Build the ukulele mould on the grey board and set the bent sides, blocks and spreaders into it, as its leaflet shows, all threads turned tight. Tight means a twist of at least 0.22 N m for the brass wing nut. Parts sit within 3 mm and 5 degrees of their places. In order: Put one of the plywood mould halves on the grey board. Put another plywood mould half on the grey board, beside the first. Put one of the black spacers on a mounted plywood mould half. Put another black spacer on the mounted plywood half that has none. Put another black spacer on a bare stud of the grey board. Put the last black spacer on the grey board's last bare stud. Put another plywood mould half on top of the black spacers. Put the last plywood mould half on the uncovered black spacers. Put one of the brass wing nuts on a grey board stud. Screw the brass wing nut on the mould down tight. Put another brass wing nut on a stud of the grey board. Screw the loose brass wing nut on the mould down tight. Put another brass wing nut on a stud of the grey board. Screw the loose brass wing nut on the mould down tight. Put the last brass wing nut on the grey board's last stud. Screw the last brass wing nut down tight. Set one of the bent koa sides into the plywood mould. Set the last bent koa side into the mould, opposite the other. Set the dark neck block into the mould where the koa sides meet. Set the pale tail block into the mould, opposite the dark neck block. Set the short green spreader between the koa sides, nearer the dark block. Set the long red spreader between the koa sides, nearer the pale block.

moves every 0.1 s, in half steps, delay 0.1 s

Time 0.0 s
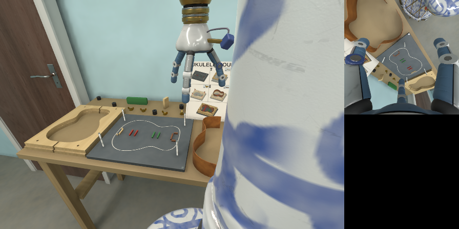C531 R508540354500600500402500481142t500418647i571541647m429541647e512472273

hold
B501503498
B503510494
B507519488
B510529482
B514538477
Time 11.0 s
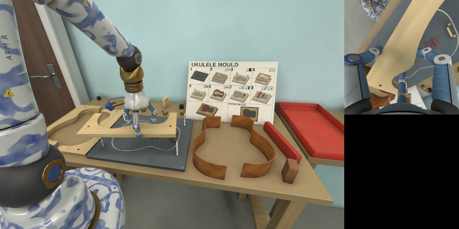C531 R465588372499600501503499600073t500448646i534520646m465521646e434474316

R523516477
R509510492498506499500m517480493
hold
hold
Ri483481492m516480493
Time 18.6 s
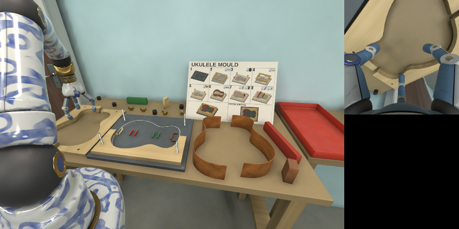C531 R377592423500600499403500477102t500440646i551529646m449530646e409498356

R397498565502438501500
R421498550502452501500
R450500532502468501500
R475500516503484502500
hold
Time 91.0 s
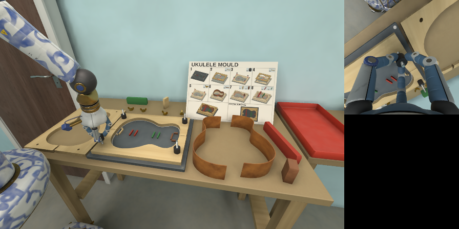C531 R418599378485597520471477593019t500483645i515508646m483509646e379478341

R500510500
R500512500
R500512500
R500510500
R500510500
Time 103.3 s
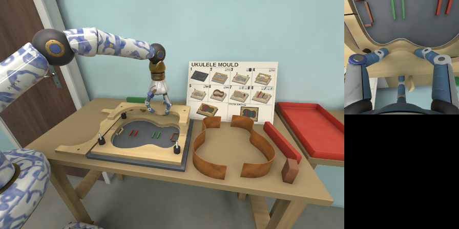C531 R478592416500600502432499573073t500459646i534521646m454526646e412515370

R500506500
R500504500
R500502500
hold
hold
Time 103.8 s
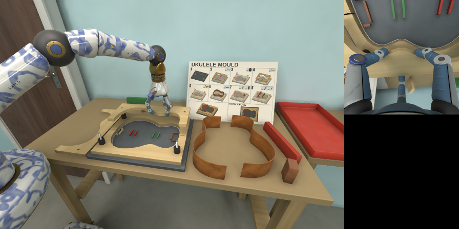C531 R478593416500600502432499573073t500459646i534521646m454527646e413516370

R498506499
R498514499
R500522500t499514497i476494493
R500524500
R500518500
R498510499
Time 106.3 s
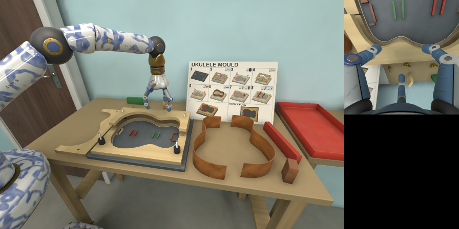C531 R478585416500600502432498573099t500443646i549529647m449530647e412514369

R459500501500522500500
R424498504500540500500
R394500504499554502500
R375502505497564500500
R368506504497568500500
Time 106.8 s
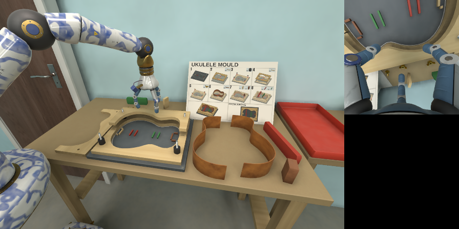C531 R463586417500600502453498588101t500442646i551530647m449529647e401502368

R365510508499570502500
R364514506498570503500
R367518506498568503500
R368522507499568502500
R373524508499566502500e429478501
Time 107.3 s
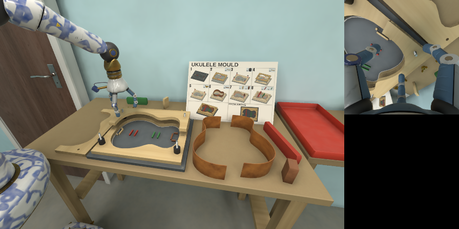C531 R429589419501600501514499599101t500442646i551530647m449529647e379488367

R382524505499560502500
R411520505499546502500
R442514500499530502500
R473506502499514502500
hold
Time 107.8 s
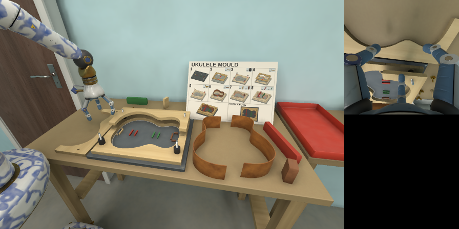C531 R402595420501600501558499581101t500441646i551530647m449529647e364484366

hold
hold
R498508496500500500500
R498518493
R499534489
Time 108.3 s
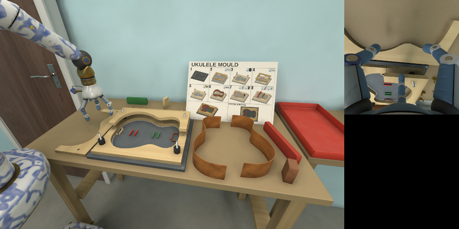C531 R401596419500600500559500581101t500441646i551530647m449529647e364484367

R500544487500500497500
R500548487
R499544492
R499534494
R498524499
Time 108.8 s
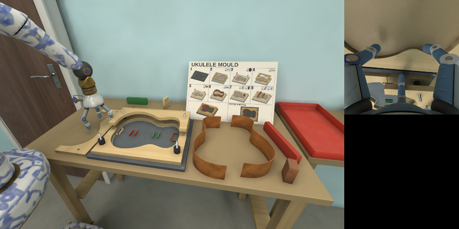C531 R401606417501600500559499581101t500441646i551530647m449529647e366487371

R494514501
R492510501
R488508503m501500500
R483508502
R480506503500500503500m505499501
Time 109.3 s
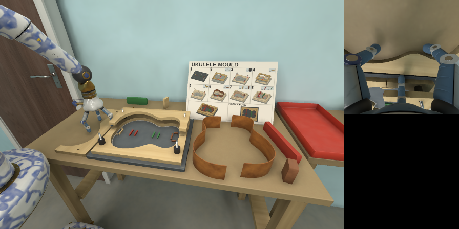C531 R400610417503600500559498581104t500441646i551530647m445531646e365488372

R479504504m508497502
R481502505
R479502504m509496502
R479502504m510495501
R482500504m511495501
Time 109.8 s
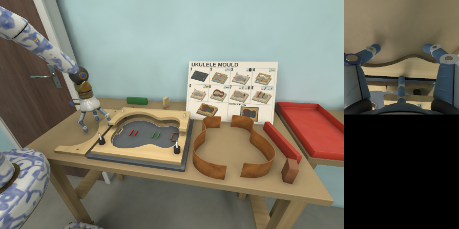C531 R395610418503600500559498581106t500441646i551530647m443533646e363488372

R488496506m511494501
R495490506m510495501
R506484512
R518480519500500503500
R526480525500500503500m497501500
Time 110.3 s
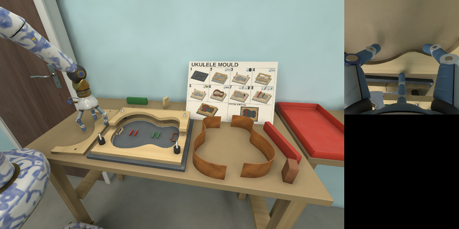C531 R393608420502600500559499581097t500441646i551530647m455527647e362487372

R526484525500500503500m494503500
R521488519500500503500m493503499
R513492513
R508496506
hold
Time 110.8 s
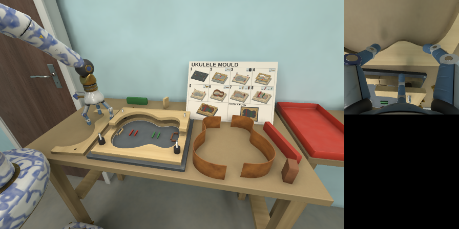C531 R399604425500600500559500581101t500441646i551530647m450529647e365489374

hold
hold
R494504501500496500500t500499500i501500500
R492510501500490500500
R492522501500488500500
R493528500500490500500
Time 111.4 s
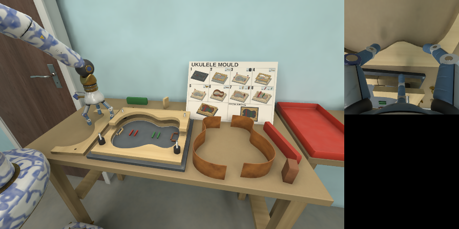C531 R398605425500600500556500583102t500441646i551530647m449530646e365489374

R494530501500494500500
R497526500
R500518500
R500510500
hold
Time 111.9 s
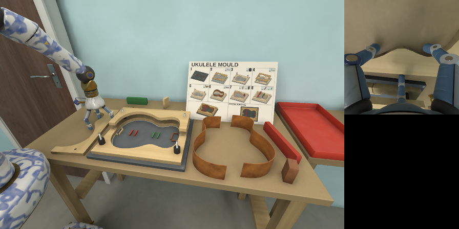C531 R397612426500600500552500585103t500440646i551530647m449530646e366492377

hold
Rt500504500i498499500m503498500
Rt500506500i496498500m505497500
hold
Ri496498500m505497500
Ri496498500m505497500
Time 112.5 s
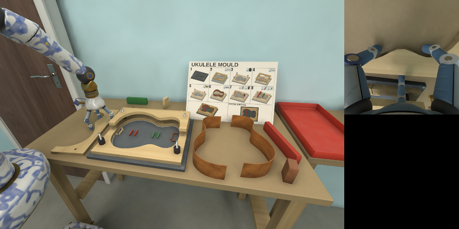C531 R397613426500600500552500585095t500445646i549528647m453527646e366492378

Rt500501500i496498500m505497500
Rt500502500i496497500m501500500
Rt500503500i496497500
Rt500504500i496497500
Rt500505500i496498500
Rt500505500i496498500
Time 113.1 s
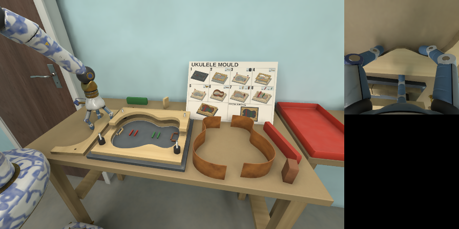C531 R397612426500600500552500585085t500449646i543525647m455526646e366492377

Rt500505500i496498500
Rt500505500i499500500
Rt500501500
Rt500508499i489494498m512493499
Rt500516497i478487495m523486496
Rt500523494i470483490m531482492
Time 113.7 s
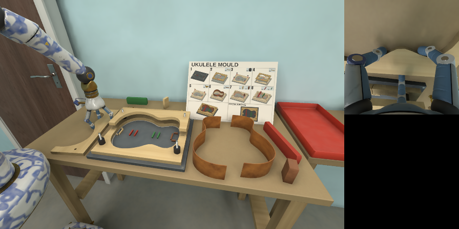C531 R397612426500600500552500585079t500455647i541523647m456526646e366492377

Ri472486491
Ri473490492
hold
Ri473491492m530482492
R500498500i473492492
R500486500
R501470498
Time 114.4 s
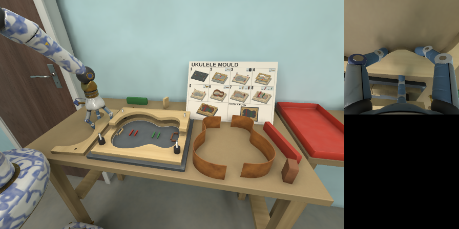C531 R397612426500600500552500585074t500458646i538519646m456525646e366492378

R501446498
R502426497t500519495i472492492
R512416491500508500500
R526420480500518500500
R552438459499534502500
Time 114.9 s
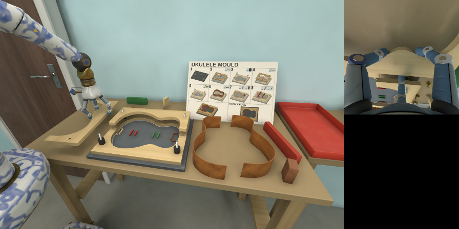C531 R399596424500600501555499583074t500458646i537520646m456525646e364486369

R574460440497548500500i472493492
R592478427497560500500
R598488422497566500500
R602494417500570500500
R602496417498570499500
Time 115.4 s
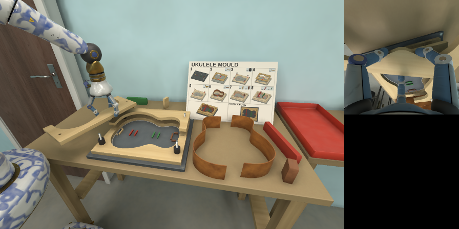C531 R420588407499600501588500547074t500459646i536521646m455525646e368482362

R602494417498568499500
R602494417498568499500
R602494417498568499500e542520515
R601494418498568499500
R599496420498566499500
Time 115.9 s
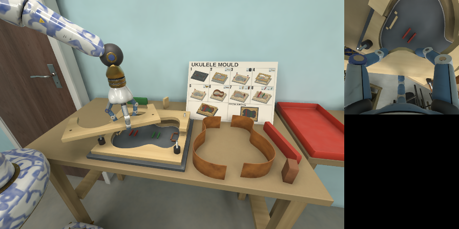C531 R447587385500600500599500487074t500459646i536521646m454525646e378485362

R595498422498564499500
R578506434500554500500
R558514451500540500500t499517496i474493493m532483492
R534516473498522499500
R514512488
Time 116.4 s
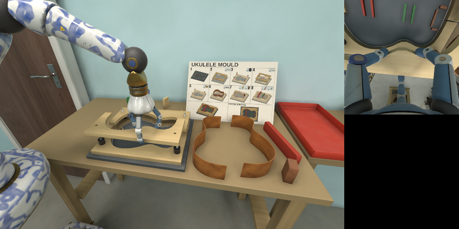C531 R468589368499600500581501442074t500459646i536522646m454525646e394494365

R501506498
R500500500501500498500t499517496m533484492
hold
R499498502
hold
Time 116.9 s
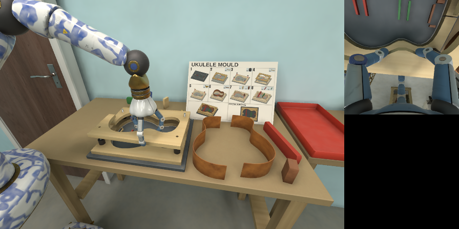C531 R468590368500600500581500441074t500460646i536522646m455526647e394494365

R498500499499498502500
R498500499499496502500
R498500499500494500500t499516496m533484491
R498500499500494500500
hold
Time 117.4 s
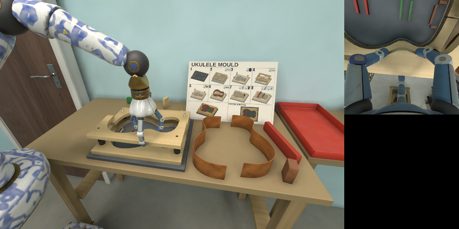C531 R468590368500600500583500444074t500460646i536522646m455526646e394494365

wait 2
Rt499515496i475493493
hold
R498500499500502503500
R498504499
R500506497
R500506497
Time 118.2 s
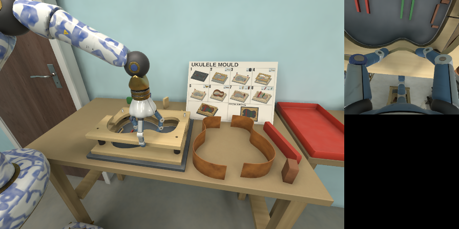C531 R468591368499600499583501444074t500459646i536522646m455526646e395494365

R498506499
R499506502t499514496i475494493m533485491
R500506500
R500504500
R500504500
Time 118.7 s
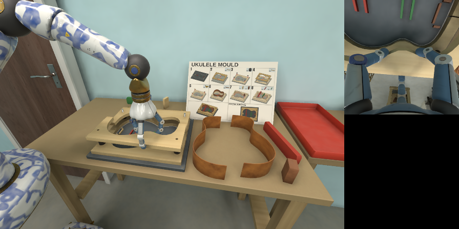C531 R468593368499600500583501444074t500460646i536522646m455526646e395495365

hold
hold
hold
R498506499t499514497i474495494
R498512499
R500520500
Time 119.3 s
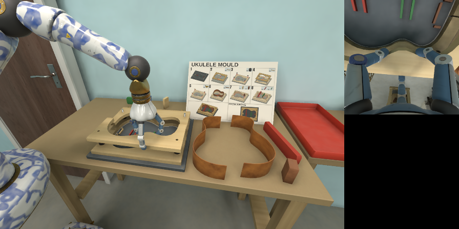C531 R467594368499600500583501444074t500460646i536522646m455527646e396495365

R500524500
R500520500
R500510500t499513497i473495493
R500504500
hold
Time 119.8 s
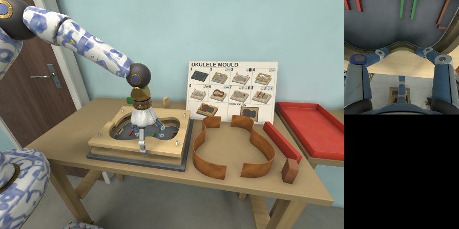C531 R468599368499600500583501444074t500460646i536523646m455527646e397497366

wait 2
R500502500t499506499i487496498m518492498
Rt500499500i500500501m500500501
Ri501500500m499500500
R500500500t500499500i501501500m499501500
R500490500t500498500i501502500m499501500
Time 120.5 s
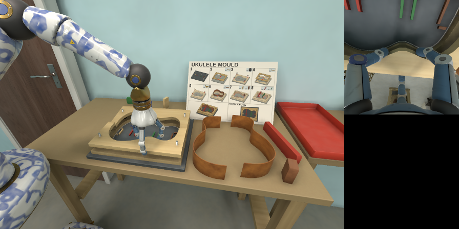C531 R468600368499600500583501444077t500459646i537523647m453528647e397497366

R500478500t500497500i502502500m499501500
R500458500t500488500i509505500m494504500
R500442500t500486501i511505500m492504500
R500442500m494503500
R500456500t500495500m499500500
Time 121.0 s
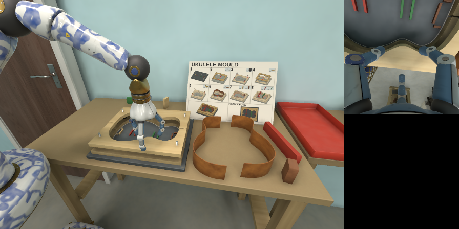C531 R467590368499600500583501444097t500446647i546528647m446532647e394493364

R501476498i502500500m502498500
Rm504497500
Rm504497500
Rm504498500
Rt500499500
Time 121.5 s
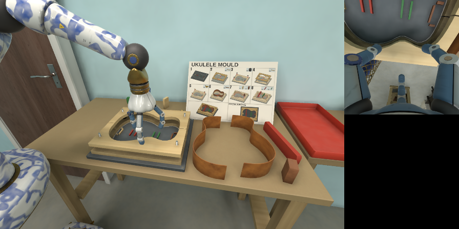C531 R468586368499600500583501444099t500444647i549528647m448530647e393492363

Rt500496501i503502500m498501500
Rt500488502i510506501m490506501
Rt500483502i517510501m483510501
Rt500480500i517510500m482510500
Rt500488499i512507499m488507499
Rt500491498
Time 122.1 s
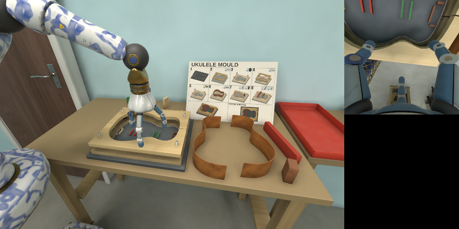C531 R468586368499600500583501444134t500426649i565537648m434538648e393492363

hold
Rt500498499
R498500503t500504500i498499500m502499500
R492498517500490500500t500510500i493496500m507496500
R484496538500478500500t500512500i490495500m510494500
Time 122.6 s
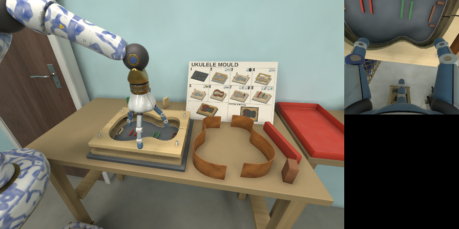C531 R467586368499600500583501444142t500419647i570540647m429541647e393492363

R472494569500460500500t500510499i491495499m509495499
R461494596500444500500t500507499i491495499m508495499
R455496611500434500500t500506500i491495500m509495500
R451498619503430500500t500505500i490494500m510494500
R450500621502430501500t500506500i490494500m510494500
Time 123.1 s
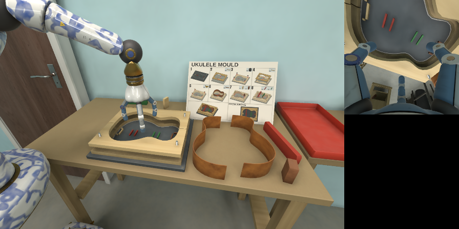C531 R460585387499600499598500480115t500434646i556533647m443533647e388491367

R452504622502430501500t500507500i490494500m510494500
R452508622502430501500t500508500i490494500m510494500
R450512621503430500500t500508500i490494498m510494499e490528540
R451516619503430500500t500508500i490494494m510494495e491534544
R450518621502430501500t500508500i490494491m510494491
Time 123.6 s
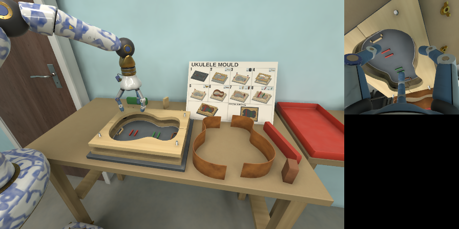C531 R447586418500600499591501542085t500444646i541524646m458524647e384496375

R453522620502430501500t500508500i489494488m511494487
R451526619503430500500t500511496i490494491m510494490
R452528615503434500500t500512492i496498495m504498495
R457528605503438500500t500512489i497498498m503498498
R468524581503452500500t500512489i498499499m503499499
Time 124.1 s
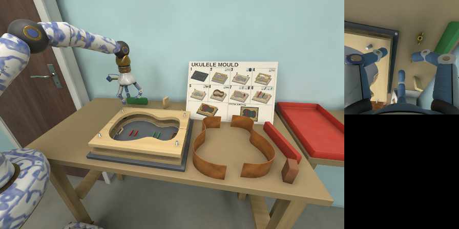C531 R433593452500600499543501590050t500461641i526515633m473515633e385514391

R480516553503470500500t500508497
R490506525503486500500t500500503i494497498m506497498
Rt500496502i499499500m501499500
Rt500500497
Rt500503495i502501501
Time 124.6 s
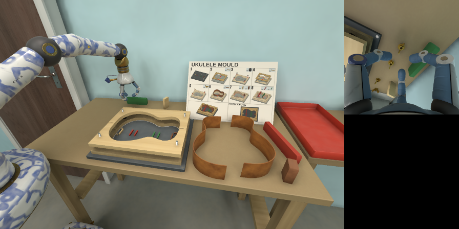C531 R429595462500600500525500597040t500468637i522513632m478513632e386521394

Rt500504497
Rt500503499
R501504498
R500512500
R500526500500498500500t500501500
